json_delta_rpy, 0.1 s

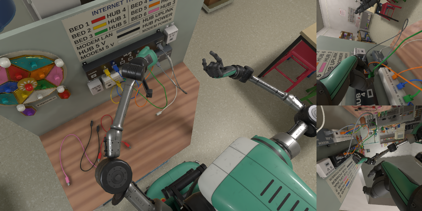R 524 -264 402, 72 31 62, -21 95 -24, 17, tips 15 24 125, 15 70 126, 7 43 74, -10 40 66, -21 39 60. L 671 -31 355, 60 -3 -80, -4 100 -8, 2, tips 15 -35 123, 16 -60 124, 7 -45 62, -11 -43 56, -22 -42 51. Base. Camera 238 261 1099, 28 -29 -92, -55 -83 9

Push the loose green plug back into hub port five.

{"left": {"position": {"x": 1.0, "y": 0.0, "z": 0.2}, "rotation": {"roll": 0.2, "pitch": -0.2, "yaw": 0.0}, "grip": 0.00}}
